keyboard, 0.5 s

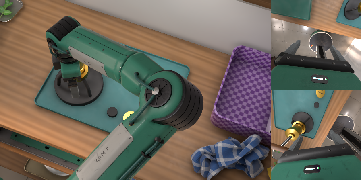R -154 1111 646, 0 100 1, 15 1 -99, 100. L -501 995 636, 1 100 -1, 95 -1 -32, 110. Camera 2095, 2 88 48, 100 -2 0

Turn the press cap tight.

R> d1 f1 w73 q16 L> a1 w1
